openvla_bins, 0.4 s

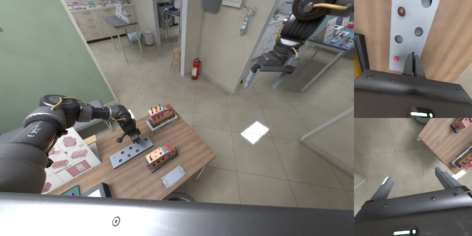R 358 -139 500, 0 62 78, -100 -3 3, 110. L -283 163 836, 0 62 79, -58 -64 50, 5. Base. Camera 1620, 0 -62 -78

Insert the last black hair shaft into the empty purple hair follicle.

128 128 128 128 128 128 255 128 120 119 128 128 128 0 128 128 128
